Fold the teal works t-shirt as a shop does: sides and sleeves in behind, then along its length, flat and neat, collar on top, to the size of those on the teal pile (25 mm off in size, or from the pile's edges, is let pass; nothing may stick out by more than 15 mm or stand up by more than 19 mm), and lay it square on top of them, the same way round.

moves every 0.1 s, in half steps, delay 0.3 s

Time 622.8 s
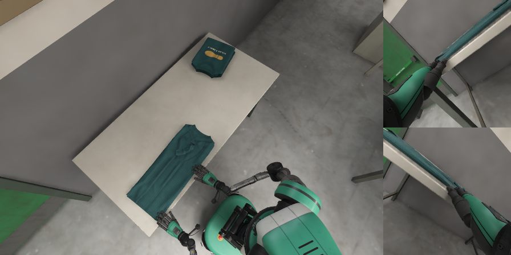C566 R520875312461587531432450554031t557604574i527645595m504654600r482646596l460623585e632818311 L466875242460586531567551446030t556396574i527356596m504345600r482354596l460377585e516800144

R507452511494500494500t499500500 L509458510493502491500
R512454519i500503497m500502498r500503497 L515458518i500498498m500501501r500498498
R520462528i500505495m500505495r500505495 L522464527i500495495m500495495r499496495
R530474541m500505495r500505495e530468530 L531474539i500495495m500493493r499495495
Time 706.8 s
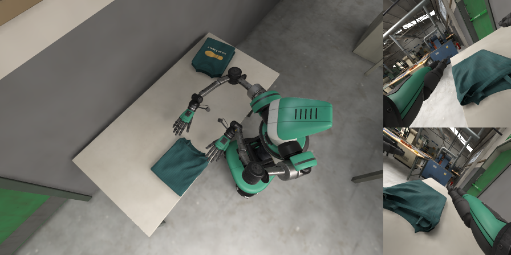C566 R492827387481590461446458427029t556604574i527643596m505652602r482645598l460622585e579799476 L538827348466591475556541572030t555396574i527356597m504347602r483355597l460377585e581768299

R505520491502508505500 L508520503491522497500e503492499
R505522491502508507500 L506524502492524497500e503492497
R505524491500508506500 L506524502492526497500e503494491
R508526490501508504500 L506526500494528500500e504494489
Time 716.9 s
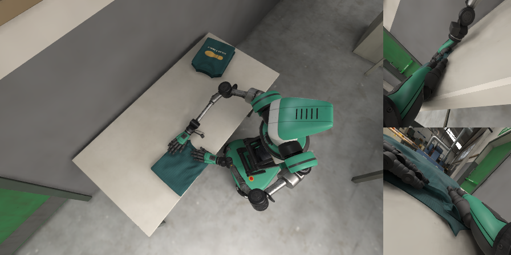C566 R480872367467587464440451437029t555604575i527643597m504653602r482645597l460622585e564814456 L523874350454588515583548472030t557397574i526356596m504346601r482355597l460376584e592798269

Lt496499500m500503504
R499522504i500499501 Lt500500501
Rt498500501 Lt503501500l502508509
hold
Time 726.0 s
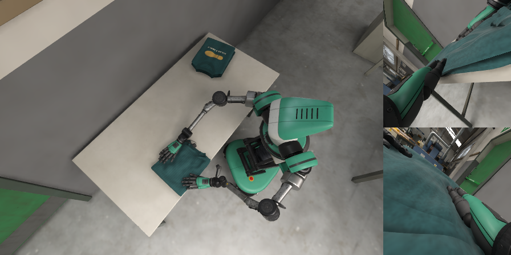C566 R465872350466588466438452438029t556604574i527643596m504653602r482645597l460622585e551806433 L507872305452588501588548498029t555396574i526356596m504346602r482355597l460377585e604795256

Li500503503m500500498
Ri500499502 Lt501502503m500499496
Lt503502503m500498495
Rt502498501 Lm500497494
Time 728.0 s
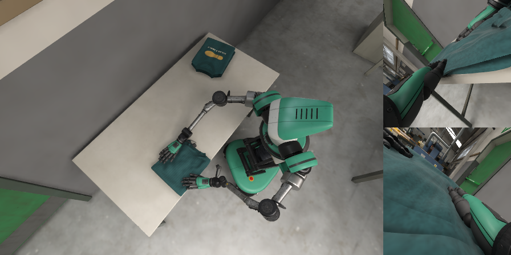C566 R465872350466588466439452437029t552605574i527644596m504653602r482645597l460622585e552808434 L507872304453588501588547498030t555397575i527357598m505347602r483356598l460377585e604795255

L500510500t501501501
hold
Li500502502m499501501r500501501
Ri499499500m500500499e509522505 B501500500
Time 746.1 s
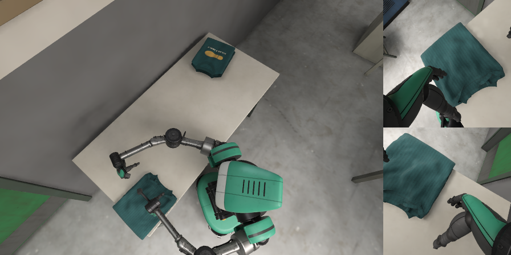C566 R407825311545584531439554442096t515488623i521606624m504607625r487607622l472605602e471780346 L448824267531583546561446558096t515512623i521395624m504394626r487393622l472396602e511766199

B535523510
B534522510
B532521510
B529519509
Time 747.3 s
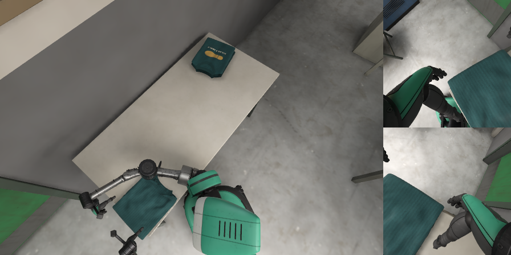C566 R379825264543584534443554438096t515488623i521606624m504607625r487607622l472605602e442780306 L424825223528583548556445562096t515512623i521395624m504394626r487393621l472396602e493767162

hold
hold
hold
hold
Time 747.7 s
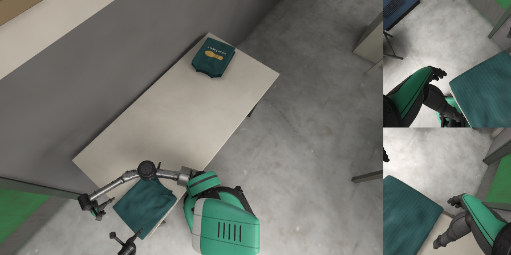C566 R379825264543584534443554438096t515488623i521606624m504607625r487607622l472605602e442780306 L424824223528583548556446562096t515512623i521395624m504394626r487393621l472396602e493766162

hold
hold
hold
hold
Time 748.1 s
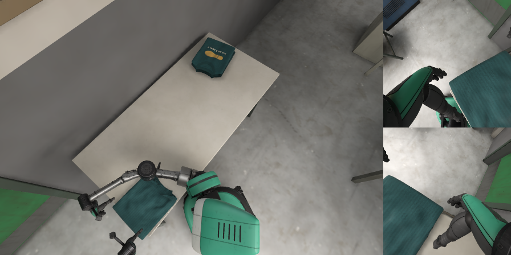C566 R379825264543584534443554438096t515488623i521606624m504607625r487607622l472605602e442780305 L424825223528583548556445562096t515512623i521395624m504394626r487393621l472396602e493766162

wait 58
B505502500
B513506501
B521511502
B525514502
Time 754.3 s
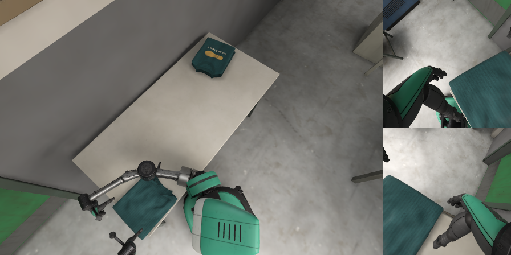C566 R379825264543584534443554438096t515488623i521606624m504607625r487607622l472605602e442780305 L424825223528583548556446562096t515512623i521395624m504394626r487393621l472396602e492767161

B527514502
B524512502
B518509501
B510505500
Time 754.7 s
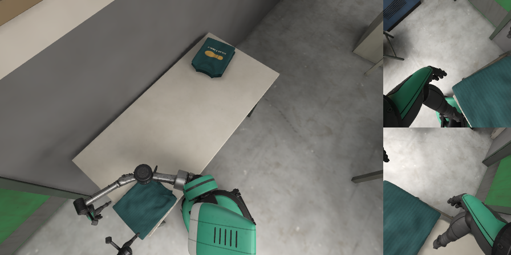C566 R373825255543584534444554438096t515488623i521606624m504607625r487607622l472605602e434780296 L418825214528583548556445562096t515512623i521395624m504394626r487393621l472396602e486767152

hold
hold
hold
hold
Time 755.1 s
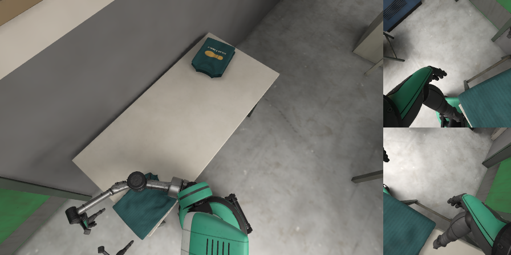C566 R367825249543583535444555438096t515488623i521606624m504607625r487607622l472605602e431780291 L413825208528583548556445562096t515512623i521395624m504394626r487393621l472396602e482766148

hold
hold
hold
hold
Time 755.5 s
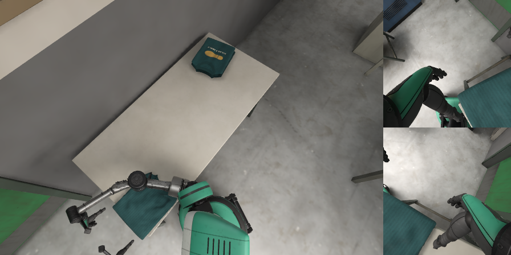C566 R368825249543584534444554437096t515488623i521606624m504607625r487607622l472605602e431780291 L413825208527583548556446562096t515512623i521395624m504394626r487393621l472396602e482766148

hold
hold
hold
hold
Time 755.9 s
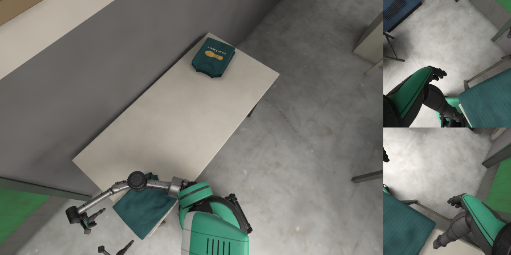C566 R368825249543584534444554437096t515488623i521606624m504607625r487607622l472605602e431780291 L413825208527583548556446562096t515512623i521395624m504394626r487393621l472396602e482766148

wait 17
R502508501t500501500i500498500m500498500r500498500l500498501 L502508501t500498501i500501501m500502500r500502500l500501501
R504518501503500499500t500503501i500496501m500497500r500497500 L503516503503500499500i500503501m500503500r500503500
R504524501503500497500t500503501i500497501m500496500r500496500l500497502 L505522504503500497500t500498501i500505502m500501500r500504500l500502501
R504524501503500497500t500505501i500496501r500498500l500499500 L505524504503500497500t500491502i500509501m500503500r500505500l500504502
R506524502503500497500t500505501m500499500r500497500l500497502 L505524504503500497500t500496501i500501500m500504500l500502501
R505524504503500497500t500510502i500494501m500498501r500495500l501496502 L504524506t500494501i500498499m500501500r500504500l500503502
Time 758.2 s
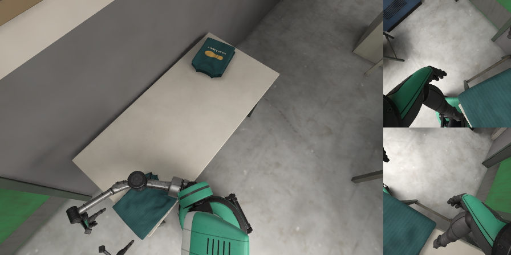C566 R368827249543583535444555438096t515490624i521603625m504604625r487604622l472603603e431782291 L413827209528583549556445562096t515510624i521398625m504396625r487396622l472397603e482768147

R505526504503500497500t499503500i500497500m500494500l500498501 L506526506503500497500t500489502i500500501m500502500r500503500
R505528504503500497500t500504500m500498500r500495500l500497501 L506528506505500498500t500498500i500503500m500504500r500505500l500499500
R507528505503500497500t500498499m500499500r500498500l500499500 L507526505506500496500l501503501
R507528505504500495500t500502499i500497499m500496500r500495500l500499501 L506526506504500495500t500502499i500504499m500505500r500505500l501504502
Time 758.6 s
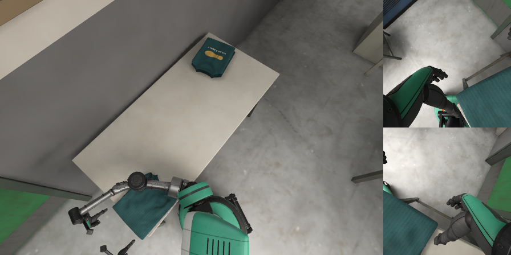C566 R369833250545581537446558439087t516497625i521598626m504602625r488599622l472599605e430784291 L414832210529581551555442561090t515505625i521400626m504398625r488401621l472400605e481771147

R507526505506500496500t500503500i500496500l500497502 L506526506504500495500t500497499i500501499m500505500r500504500l500505502
R506526506506500496500t500504500i500496500m500493500r500495500l500494503 L508528507506500496500t500494499i500503500m500505500r500505500l500504502
R506526506506500496500t500505500i500495500m500495500r500495500l500497501 L508528507506500496500t500498499i500504500m500505500r500504500e498512499
R506526506506500494500i500495500m500495500r500495500l500496501 L508526507506500496500t499498499m500505500r500505500l500505502
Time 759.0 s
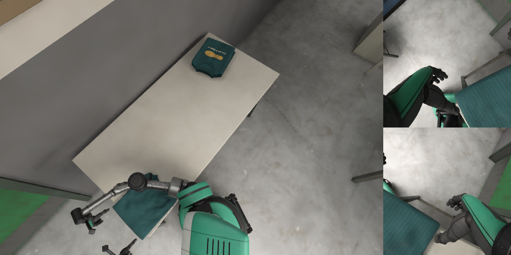C566 R371839251548579539447561441082t515499624i521595625m504597625r488595622l472597606e430787290 L416838211532578553553438559081t515501626i521406626m504403625r488406621l473405607e481775147

R505526508506500494500t500504500i500495500m500495500r500495500l500497501 L506524506506500494500t499497500i500503500m500505500r500504500
R507526509506500494500t500504500i500495500m500495500r500495500l500496500 L506524506506498494500t500496500i500504500m500505500r500505500l500505501
R508526507506500494500t500504500i500495500m500495500l500498500 L507524509506500494500t500495500m500505500l500503500
R508524507506500496500t500504500i500495500m500495500r500496500l500499499 L509526510506500494500i500504500m500505500r500504500l500503500
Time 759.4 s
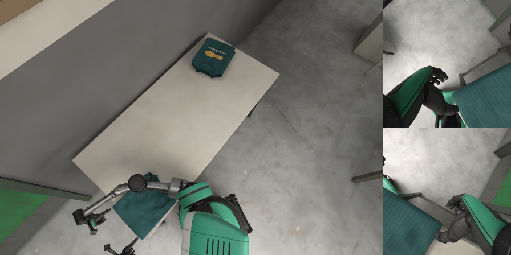C566 R372844253551575543450566444070t515504625i521589625m504591625r488589622l473589609e430789288 L417844213535575557550434556072t515497624i521409626m504410625r488412621l472410609e480779147

R507522509506500496500t500504500m500495500l499502499 L507524509506500496500t500496500i500504500m500505500
R509522510506500494500t500504500i500496500m500495500r500496500l499503498 L507524509506500496500t500496500i501504500m500505500r500504500l500503500
R509522510506500494500t500504500l499506498 L509522510506500496500t500496500i501504500
R509522510t500504500i500497500m500499500r500497500l499508498 L511520510504500495500t500496500i500504500m500504500r500503500l500503500
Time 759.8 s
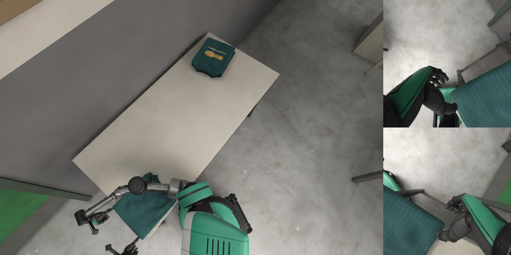C566 R374850254553571546453570447060t515509625i521583625m504584625r488584622l474582611e430791287 L419849215538570560547429553062t515492624i520414626m504416625r488417621l472415610e480783147

R510518514503500499500t500511499i500494500m500497500e502500513 L510518512t500496500i500505500m500502500
R514516516t500503500i500497500m500497500r500497500l499501499 L512516515501500498500t500495500i500502500m500502500r500503500l500503500
R515514516t500504500i500497500r500498500l500492500 L515514518t500499500i500502500m500502500r500502500l500500499
R515514518t500498500i500501500l500491500 L515512516t500497500i500503500l500501500
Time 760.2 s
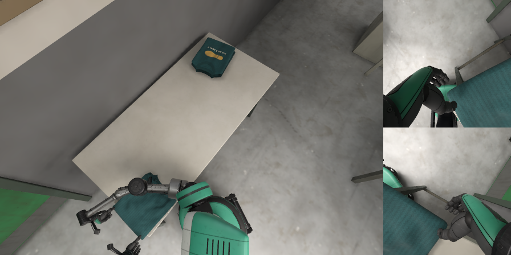C566 R375854257556567549455574450051t515514625i521579625m504581625r488580622l473587610e430793287 L421853217540567563545426550052t515487624i521419626m504421625r488420621l472418610e479786147

R509506512 L511506510t501489498i500507499m500504499
L503502503t500497500i500502500m500501500l500501500
Lt500502500i500499500m500499500
hold
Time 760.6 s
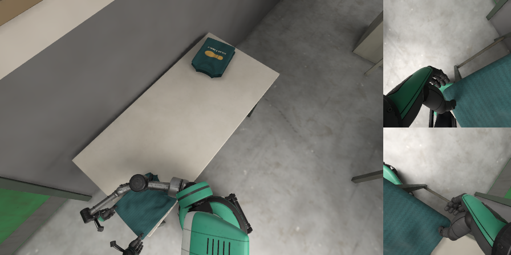C566 R378857260556567549455574450044t515518624i521576625m504578625r488578622l473580610e431793293 L423856220541566563544426550046t515484624i521422626m504423625r488422621l472419609e479787148

hold
hold
hold
R504502501501500498500i500499500m500499500r500499500 L503502503502500501500t500499500i500501500m500501500r500501500l500501500
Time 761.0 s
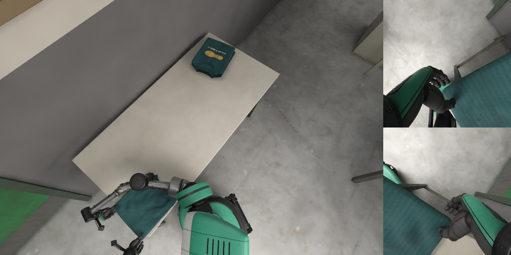C566 R378857260556567549455574450046t515517624i521577625m504578625r488578622l473579609e431793293 L423857220541566563544425550045t515483624i521423625m504423625r488422621l472420609e479787148

R505506504503500497500t500502500i500498500r500494500l500495500 L505506504504500499500t500497500i500502500r500504500l500504500
R505508504504500495500t500510499i500495499m500497499l500494500 L505506504505500498500t501489499i500506499m500503499
R503506503503500497500t500504500i500495500m500495500r500496500l500497500 L503506503503500497500t500496500i500505500m500505500r500504500l500504500
R501506503t500503500r500498500l500498500 L503506503t500497500i500504500r500503500l500503500
R501504503t500502501i500496501m500496501r500497500l500497500 L503504503t499499501i500504501m500504501r500505500l500504500
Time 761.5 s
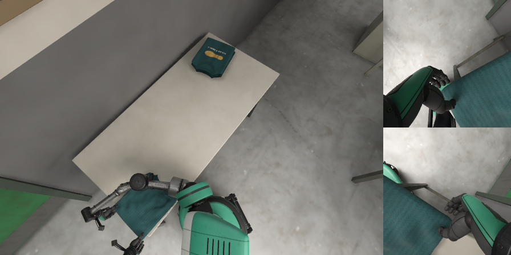C566 R379858261557565550456576451044t515518624i521576625m504577625r488575622l472577609e431794292 L424857221541565564544424548043t515482624i521424625m504423625r488424622l472423609e479789147

R503502503m500496500 L503500503t499500500i500501500m499500500r500505500l500505500
Rt500504499i500497499m500498499r500495500l500494500 L503500503t500490498i500506499m500503499r500506500l500505500
R504500501t501513497i500493498m500495499r500494500l500494500 Lt502480495i500511497m500506498r500505500l500505500
R503500503t500505500i500496500m500495500r500496500l500496500 L503498503t502478493i499512497m500507498
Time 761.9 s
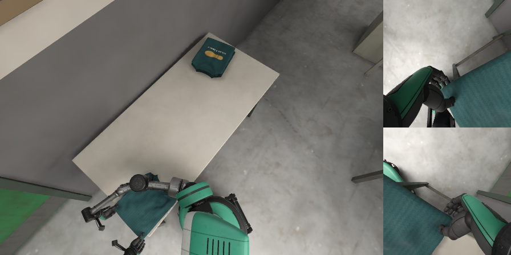C566 R379859261558564551457577452034t515522624i521570626m504572626r488571622l472573609e431794292 L425858222542564565543423548032t515477624i521430626m504428626r488429622l472427609e479789148

R503498503t500502501 Lt502483495i499509498m500506499r500503500l500503500e500490500
R501496503t499500500i500502500m500501500r500497500l500497500 L502496501t501488496i499507498m500504499r500503500l500503500
R501496503499500502500t500511497i500495498m500498499r500495500l500495500 L502496501497500501500i500507498m500504500r500503500l500504500
R503496503497500503500t500505500i500495500m500496500r500496500l500497500 L503494503t501491497i500509498r500503500
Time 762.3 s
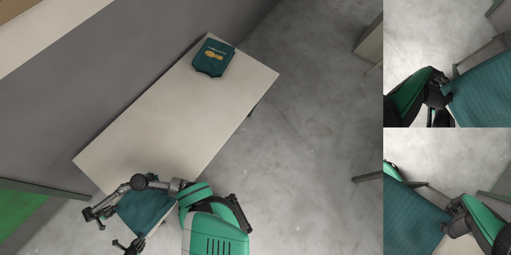C566 R380859262557564551457577452023t516527624i521565625m504566625r488565622l472567609e431794293 L425858222542564565543423548010t516461621i521438624m504434624r488435622l472433609e479788148

R503494503497500503500t500503501i500498501m500496501 L503494503497500503500t501490497m500503500r500503500l501503500
R503492503494500504500t500497501i500498501m500497501r500498500l500498500 L503492503496500505500i500510498m500503500
R503490503494500504500t500501500r500498500l500497500 L502492501494500504500t501489496i500510497m500504499r500503500l500503500
R503490503494500504500t501510497i500494498m500497499r500496500l500495500 L503490503494500504500t501488496i500511497m500504499
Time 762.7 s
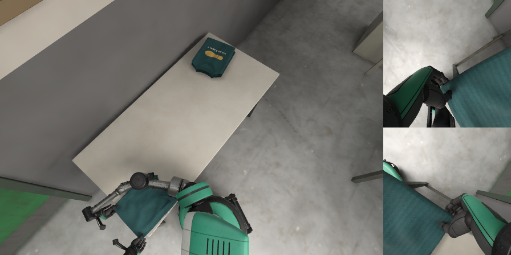C566 R380858262557566550456575451017t515530624i521562625m504563625r488561622l472563609e432794295 L426857223541565564544424549006t516459621i521438624m504438624r488439622l472437609e479787148

R503490503494500506500t501520494i500490497m500496498 L503488503494500506500m500504499r500502500l500502500
R503490503494500506500t502523492i500488496m500494498 L503488503494500506500i499512496r500502500l500502500
R505488504494500506500m500496498 L503490503494500506500t501487495m501505499
R503490503494500506500m500496498r500499500 L503490503494500506500i499513496r500502500l500502500
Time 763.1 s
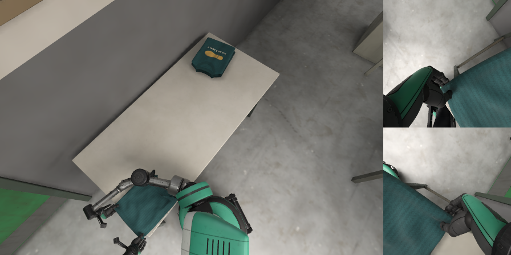C566 R381857263554569547454572448012t516533624i521560625m504561625r488558622l472559610e433793300 L426856223539569561546428552005t517459621i521439625m504439624r488442622l472440609e479784148

R501492503494500504500t502517493i499489496m500496498r500498500l500499500 L501492503494500506500
R502496501495500502500 L501494503t501486494m500505498
R502496501497500503500t502517493m500496499 L502496501497500503500
R500498500497500503500l501499500 L500496500497500503500i499513495r500501500
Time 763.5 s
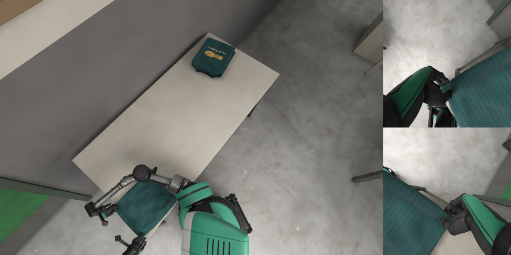C566 R381855263551574544451567445006t515538623i521559625m504559624r488556622l472558609e435792305 L426854223535574558550433555005t517459622i521439625m504440625r488444622l472442609e479781148

R500498500 Lm500505498
Rt502518493i499488496m500495498 Ll500501500
Rr500499500
Rl500499500
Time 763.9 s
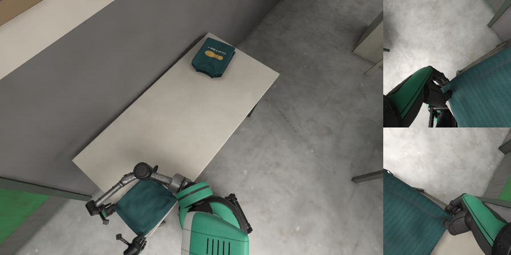C566 R381854263549576542449565443006t515538623i521559625m504559624r488555622l472557609e435792307 L426853224533576556551436557004t517459622i521439625m504440625r488445622l472442609e479780149

hold
Ri500487496
hold
Rm500495498
Rt502519493r500499500l500499500
R500498500
R501492503499500502500i499487495m501494498 L502492501499500502500
R501484503 L504484501497500503500
R503476503497500503500r500499500 L503476503497500503500
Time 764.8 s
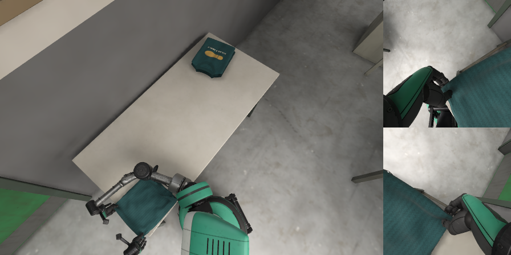C566 R381854263549576542449565443005t515538623i521559626m504558624r488553622l473555609e435792307 L426853224533576556551435557004t517459622i520439625m504440625r488445622l472443609e479780149

R503474503497500503500t502520492i500486495m500494498l500499500 L505474504497500503500
R502472505497500503500 L505472504497500503500
R503470503496500505500 L503470503497500503500
R505468504494500504500 L502468505495500502500
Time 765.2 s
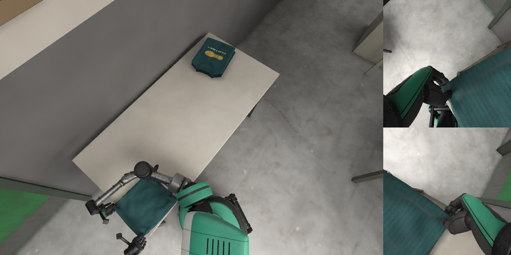C566 R381851264548578541448563442005t515538623i520559626m505558625r488552622l473555609e436791309 L427850224532577555552437558004t517459622i520439625m504440625r488445622l472443609e479777149

R504466506494500504500e509484516 L504468506494500504500e500472506
R504464506495500502500 L504466506496500505500e504468506
R504464506496500505500 L505464504496500505500e505472504
R505464504494500504500 L505464504494500504500
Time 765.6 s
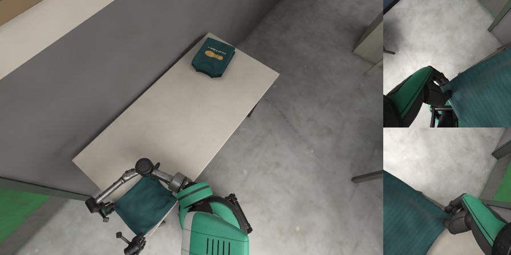C566 R382845264546580538446559440005t516538623i522559626m504558625r488552622l472554609e438788313 L427844225530580552553441560004t517459622i520439625m504440625r488445622l472443609e480773149

R505462504494500504500 L504462506494500504500
R504460506494500504500 L504460506494500506500
R505458508494500506500 L506460506494500506500
R506458506494500506500m500493497 L506458506494500506500
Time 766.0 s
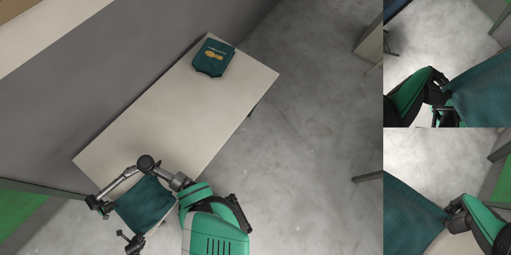C566 R383837265543583535445555438005t516539623i522559626m504558625r488552622l472554609e440786317 L428837226527583549555445562004t517459622i520439625m504440625r488445622l472443609e481767151

R506458506494500506500 L506456506494500506500
R506458506494500506500 L506456506494500506500
R504456506494500506500r500499500 L506458506492500505500i500514496
R504454506492500505500 L504456506492500505500e509466516
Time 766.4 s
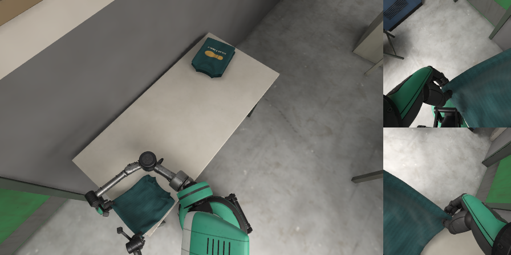C566 R384829267539587531442550435005t516539623i522559626m504558625r488552622l472554609e443784321 L429828227523586545558450565004t517459622i520439625m504440625r488445622l472443609e482762152

R505454504492500505500 L505454504494500506500
R505454504494500506500 L505454504493500508500t501486494m500506498
R505454504494500506500 L505454504493500508500
R505454504491500507500 L504454506491500507500t501485494r500501500
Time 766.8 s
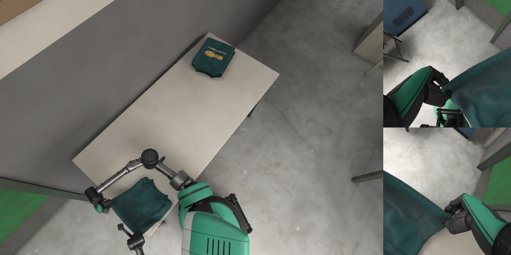C566 R384820268535590526440543433005t516539623i522559626m504558625r488551622l472554609e445783324 L430819228519590540560457568004t517459622i521439626m504440625r488445622l472443609e484756155

R505454504491500507500 L502454505491500507500i499515495
R502454505491500507500 L503454503491500507500l500501500
R503456503494500506500e511486510 L503454503494500506500
R504454501493500508500 L503454503494500506500
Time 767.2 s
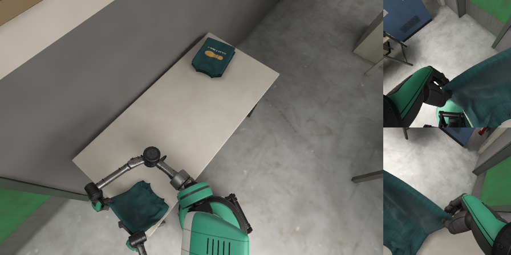C566 R385810268530593521438536430005t516539623i522559626m504558625r488551622l472554609e447781326 L431810229514593535562464570004t517458622i521439626m504440625r488445622l472443609e485750158

R504454501491500507500 L503456503491500507500
R503456503491500507500 L503454503490500509500e515470518
R502456505491500507500 L503456503491500507500e515472516
R501456503491500507500 L504456501491500507500
